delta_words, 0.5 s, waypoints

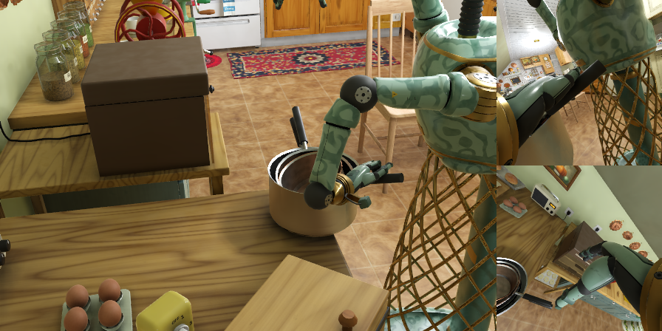R 104 284 1181, 0 100 0, -100 0 7, 81, tips 13 -10 103, 18 89 104, 3 90 105. L 265 652 975, 66 72 23, -27 51 -81, 0, tips 52 -81 66, 20 -69 88, 4 -70 93. Camera 770, -2 51 86, 100 4 0

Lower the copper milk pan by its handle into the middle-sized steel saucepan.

R near 1 tipaway 0 L left 1 up 4 near 1 tipaway 0t503503503i500501500m500499500
